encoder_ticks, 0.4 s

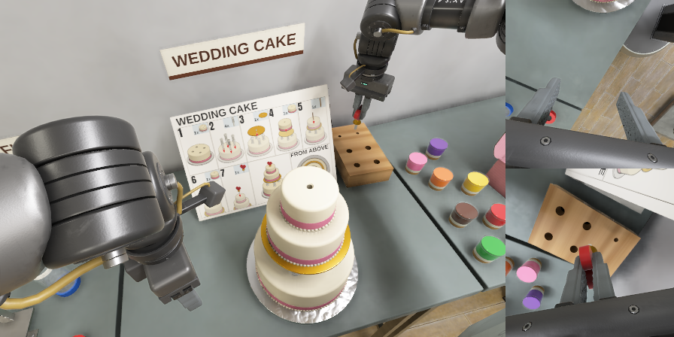R joints 119 35 -128 74 -77 28 13, 604 -402 192, 1 -1 -100, 93 36 1, 9. L joints 136 28 -107 127 -69 35 98, 398 175 284, 0 0 -100, -100 4 0, 71. Torso joints 725. Base. Camera 189 139 704, 60 -29 -75, -51 -86 -8
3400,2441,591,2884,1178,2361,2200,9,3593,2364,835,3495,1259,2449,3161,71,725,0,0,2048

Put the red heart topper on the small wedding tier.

3518,2411,598,3080,1189,2413,2472,0,3593,2364,835,3495,1259,2449,3161,71,725,0,0,2048
